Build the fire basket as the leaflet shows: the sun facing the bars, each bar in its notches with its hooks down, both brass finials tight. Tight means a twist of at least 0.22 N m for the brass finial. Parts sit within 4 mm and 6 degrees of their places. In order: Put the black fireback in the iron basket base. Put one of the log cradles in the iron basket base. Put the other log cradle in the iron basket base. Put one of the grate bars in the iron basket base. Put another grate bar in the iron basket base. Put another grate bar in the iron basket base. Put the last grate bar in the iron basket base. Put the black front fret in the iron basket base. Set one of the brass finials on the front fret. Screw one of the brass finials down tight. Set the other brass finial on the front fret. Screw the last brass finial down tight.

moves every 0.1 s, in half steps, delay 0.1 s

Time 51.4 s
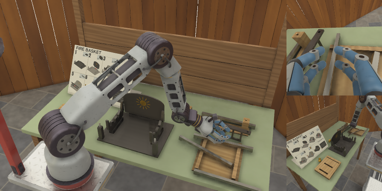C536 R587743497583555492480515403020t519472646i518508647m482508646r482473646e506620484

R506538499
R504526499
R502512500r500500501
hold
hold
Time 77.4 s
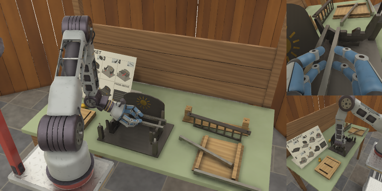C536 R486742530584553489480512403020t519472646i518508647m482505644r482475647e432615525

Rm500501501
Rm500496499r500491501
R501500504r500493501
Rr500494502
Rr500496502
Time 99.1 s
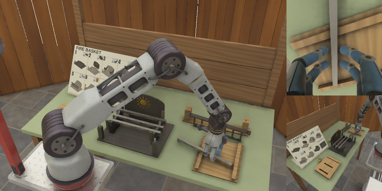C536 R570753479499600502563499578024t519480647i518520647m482520647r482480647e514616461

hold
hold
Rt500502500i500497500m500498500r500502500
Rt500505500i500494500m500494500r500506500
Rt500505500
Rt500505500i500494500m500494500r500506500
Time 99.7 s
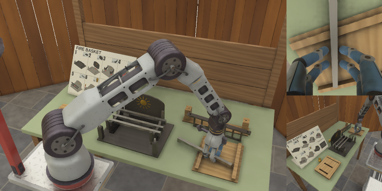C536 R570753479500600502563499578020t519482647i518518647m482519647r482482647e514616461

Rt500505500i500494500m500494500r500506500
Rt500505500i500499500m500494500r500506500
Rt500501500i500497499m500498499r500502499
Rt500512494i500480490m500481490r500519490
Rt500523487i500464478m500465478r500535478
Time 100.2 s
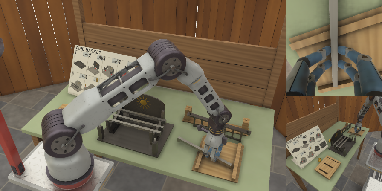C536 R570753479500600502563499578012t519487647i518515648m482514648r482487648e514616461

Rt500531480i500455467m500456467r500544467
R500496500i500456468m500457469r500543469
R500480500
R500462500
R502456500i500457469
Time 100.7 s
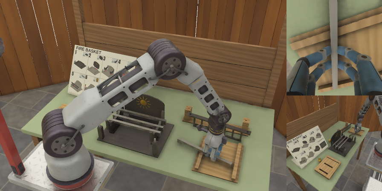C536 R570752479500600501563499578007t519489646i518512646m482512646r482489646e514615461

R500460500
R500474500
hold
hold
hold
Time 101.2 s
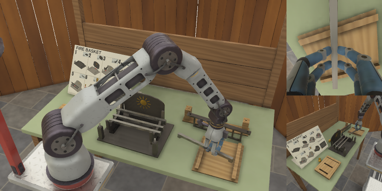C536 R570744479500600501563499578007t519489646i518512646m482512646r482489646e511610460

B500501500
B500509500
B500522500
R498496502502500500500 B500531500
B500528500
B500515500
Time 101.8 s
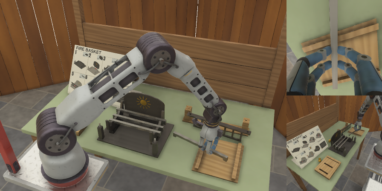C536 R563744482500600502563499578007t519489646i518512646m482512646r482489646e504610463

R502498498
hold
hold
hold
hold
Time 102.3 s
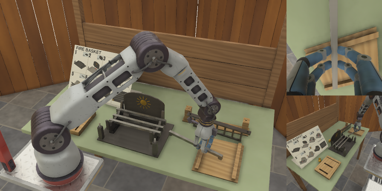C536 R560744484500600502563499578007t519489646i518512646m482512646r482489646e500610464

R498478500
R493454503
R478426508500498500500
R459414515500496502500
R430414526500492502500
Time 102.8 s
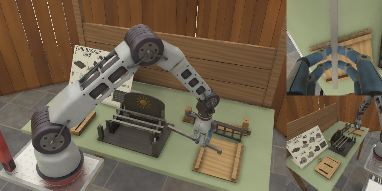C536 R558736485500600502563498578007t519489646i518512646m482512646r482489646e496604464

R406430538500490502500
R386452544500488502500
R380472545500486502500
R376488547500486502500
R374494546502486502500
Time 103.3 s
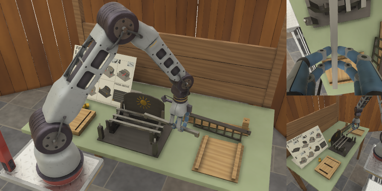C536 R529720495501600501554499584007t519489646i518512646m482512646r482489646e477586467

R376498547502488502500
R380502545500488502500
R387514542500488502500
R398526538500490502500
R421544530500492502500
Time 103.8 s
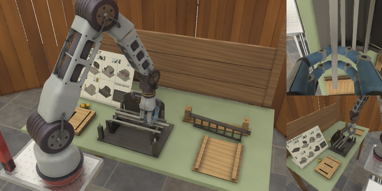C536 R500722506501600500545500589007t519489646i518512646m482512646r482489646e461579475

R443558522502494502500
R468554510501496504500
R487538504
R498520502
hold
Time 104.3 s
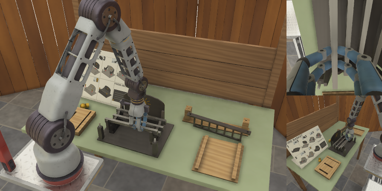C536 R487735511500600500540500592007t519489646i518512646m482512646r482489646e462584485

hold
hold
hold
R500502498
R501506496502500502500
R501508496501500504500
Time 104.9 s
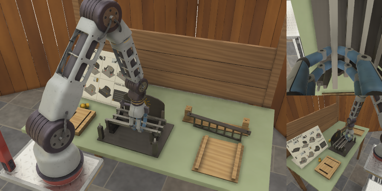C536 R487736511500600500540500591007t519489646i518512646m482512646r482489646e462585486

R501508496501500504500
R500510498
R500508498502500502500
R500508498
R500508498
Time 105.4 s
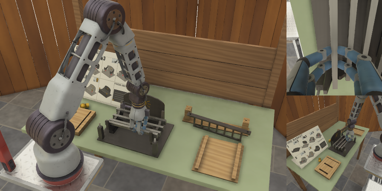C536 R487739510497600501540500591007t519489646i518512646m482512646r482489646e465587487

R500510500500500502500
R500510500
R500510500
R500508500
R500504500
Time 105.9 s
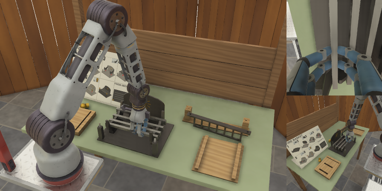C536 R487742510497600501540501592007t519489646i518512646m482512646r482489646e467590488

R500498500m500458471r500542471
hold
R500498500
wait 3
R500500500500500500500t500523487i500465479m500466480r500534480
Rt500508496i500487495m500487495r500513495
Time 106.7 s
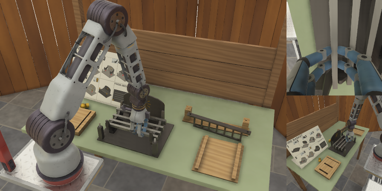C536 R487742510497600501540501592007t519489646i518512646m482512646r482489646e467590488

Rt500499500i500500501m500500501r500500501
Ri500501500m500501500r500499500
hold
R500500500t500500499i500500499m500500499r500500499
R500482500t500498499i500502499m500502499r500498499
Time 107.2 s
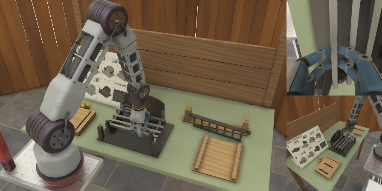C536 R487742510497600501540501592012t519487646i518514647m482514647r482486647e467590488

R502460500t500493500i500507500m500507500r500493500
R520438502t500488501i500511500m500511500r500488500
R546430506t500490501
R579440510500502500500r500494500
R609462514500504500500i500502500
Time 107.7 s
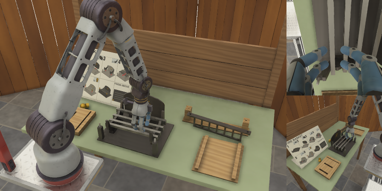C536 R492731511497600501540500591031t519476646i518523647m482523646r482477646e463583482

R625484515498504500500
R627496515498504498500
R629500517500504498500
R629500517500504498500
R627500517500504498500
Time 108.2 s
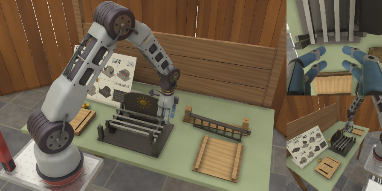C536 R523725515497600500544501590035t519474647i518525647m482526646r482475646e475590479

R627500517500504498500
R629500515501504496500
R627502515499504496500
R627502517498504498500
R625504517500504498500
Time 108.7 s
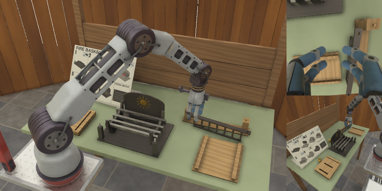C536 R558725519499600500547501588035t519474647i518525647m482526646r482475646e491608481

R609512514500504498500
R589520512501504496500
R557528508
R530528505
R510518502
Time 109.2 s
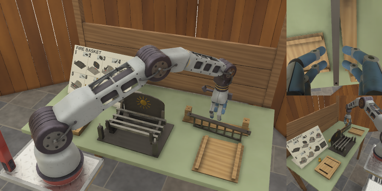C536 R583729522499600500550501587035t519474647i518525647m482526646r482475646e505633483

hold
hold
hold
R500514500
R500528500
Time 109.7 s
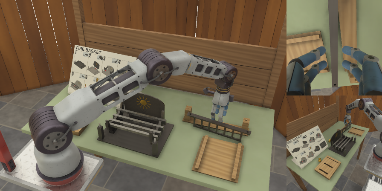C536 R585732522500600500550500587035t519474647i518525647m482526646r482475646e505636483

R500540500
R500542500
R502540500500502500500
R500528500
R500512500
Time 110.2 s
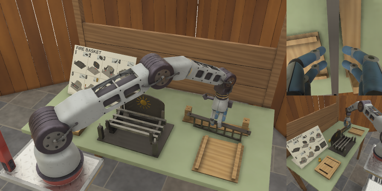C536 R585740522500600500550500587035t519474647i518525647m482526646r482475646e507642483

R500504500
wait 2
Rt500503500i500496500m500497500r500503500
Rt500505500i500495500m500496500r500505500
Ri500495500
Rt500505500i500495500m500496500r500505500
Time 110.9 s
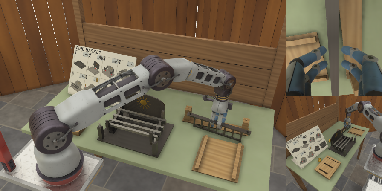C536 R585743522500600500550500586030t519477646i518523647m482524646r482477646e507643483

Rt500505500i500495500m500496500r500505500
Rt500505500i500495500m500496500r500505500
Rt500502500i500495500m500496500r500505500
Rt500499500i500499500m500496501r500501500
Rt500501499i500498499m500499500r500502499
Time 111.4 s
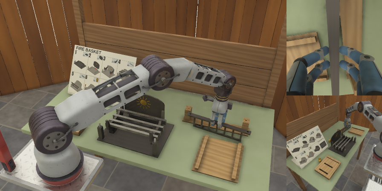C536 R585743522500600500551500586020t519483647i518518647m482519646r482483647e507642483

Rt500514495i500481492m500483493r500519492
Rt500527487i500465481m500468482r500536480
Rt500533481i500455470m500458472r500545470
R500490500r500543471
R500472500
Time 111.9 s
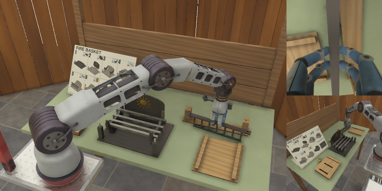C536 R585743522500600500551500586015t519485646i518516646m482517646r482485646e507643484

R498442498t500530482m500458472
R495414495
R482392489500498500500
R463386477
R440398461500496500500
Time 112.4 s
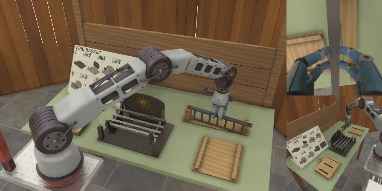C536 R583728521500600500550500587015t519485645i518516646m482516646r482485646e504630482

R420422447
R406446438500496502500
R400464433500494502500
R396478432498494502500
R394488432498494502500
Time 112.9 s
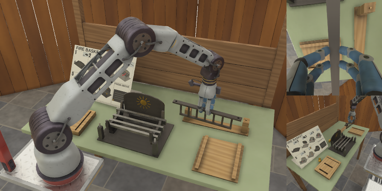C536 R562710507500600500547499588015t519485645i518516646m482516646r482485646e488599472

R394494432500494502500
R395496430500496502500
R402496435500496500500
R415496444500496500500
R435498458500496502500
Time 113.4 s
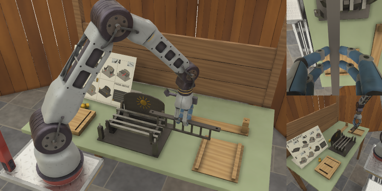C536 R534709489501600500543500591015t519485645i518516646m482516646r482485646e472580462

R456502472
R479504484
R491500492
hold
hold
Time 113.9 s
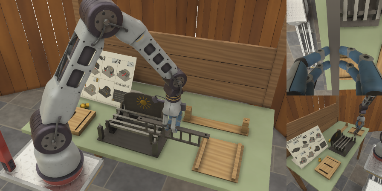C536 R524710482500600500541500591015t519485645i518516646m482516646r482485646e466576458

B500501500
B500507500
B500519500
B500534499
B500547499
B500556499
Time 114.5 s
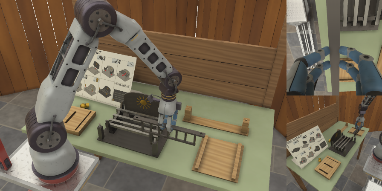C536 R519710484500600500541500591015t519485645i518516646m482516646r482485646e460576461

B500561499
Rt500529483m500458471r500541472 B500562499
B499560499
B499555499
B500546499
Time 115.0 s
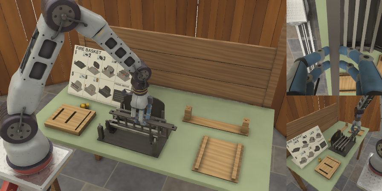C536 R488710497500600500541500591015t519485645i518516646m482516646r482485646e431576473

B500534500
B500521500
hold
hold
hold
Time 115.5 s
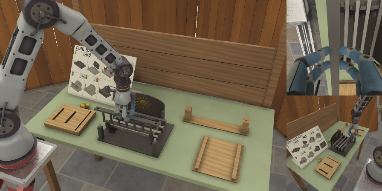C536 R473710503500600500541500591015t519485645i518516646m482516646r482485646e416576479

hold
hold
R498510502
R496528501
R493546503
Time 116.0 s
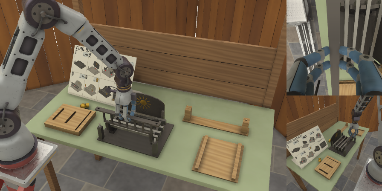C536 R474711503500600500541500591015t519485645i518516646m482516646r482485646e417577479

R493554503
R493558505
R493554505
R493542505500498500500
R495526503
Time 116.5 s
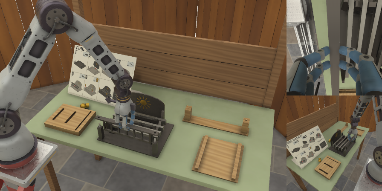C536 R472724504499600500542500591015t519485645i518516646m482516646r482485646e426584484

R498510502
R498500500
hold
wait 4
R502494498
hold
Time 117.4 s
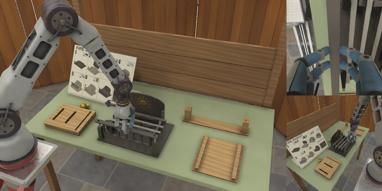C536 R472730504500600500541500591015t519485645i518516646m482516646r482485646e428586485

hold
hold
R500500500
R500504502
R500506502502500498500
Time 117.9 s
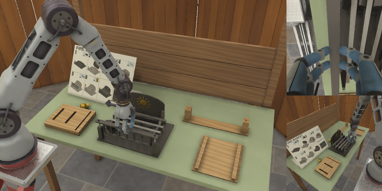C536 R472730504500600500541500591015t519485645i518516646m482516646r482485646e428586485

R500506502
R500506502502500500500
R500508502
R500506500
R500506500
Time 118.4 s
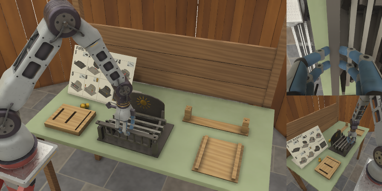C536 R472733505500600501541499591015t519485645i518516646m482516646r482485646e430588486

R500508500
R500508500
R500508500
R500506500
R498508500
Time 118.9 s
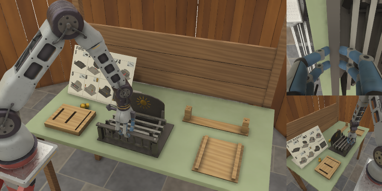C536 R472736505500600501541499591015t519485645i518516646m482516646r482485646e432590487

R498508500t499529484i500455469
R500506500
R500502500
R500496500
hold
hold
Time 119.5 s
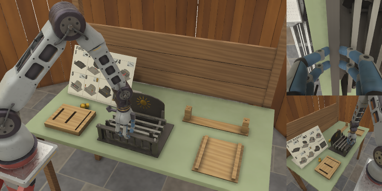C536 R472738505500600501541499591015t518485646i518516646m482516645r482485646e433591487

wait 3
R502500498t500517493i500472487m500474487r500525488
Rt500502499i500497499m500497499r500503499
R500500500t500499500i500500501m500500501r500500501
Ri500501500m500501500r500499500
Rt500500499
R500498500t500500499i500500499m500500499r500500499
R500480500t500496499i500503499m500503499r500497499
R500458500t500491500i500509499m500509500r500490500
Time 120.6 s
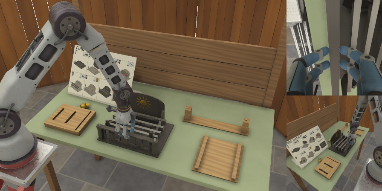C536 R472738504500600501541499591020t518482646i518519647m482519646r482482646e433591487

R502426502t500487501i500512500m500512501r500486500
R504402511t500491501i500509500m500508501r500490500
R511386526500496502500t500496501
R520386546501494504500r500499500
R532398569501492504500
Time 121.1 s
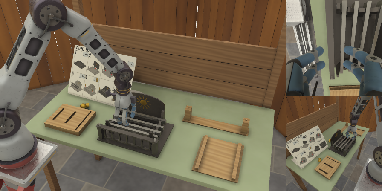C536 R474714508499600501539499592044t518470646i518530646m482529646r482470646e421580483

R542416591501490506500
R549444609501488506500
R552464617501486506500
R553486621501486506500
R556502620503486509500
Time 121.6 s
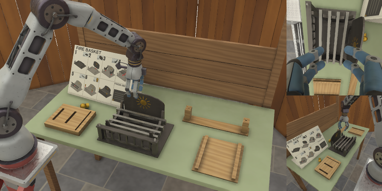C536 R484697531495600502531500595044t518470647i518530646m482529646r482470646e420582490

R554520616503488507500
R551538609503488507500
R543558597501488504500
R538578584501490504500
R529590566504494503500
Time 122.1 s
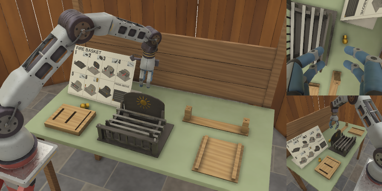C536 R497704561488599501519501598044t518470647i518530646m482529646r482470646e434605509

R525600551504496503500
R518602536502496500500
R511606526
R507598516
R504590509502498500500
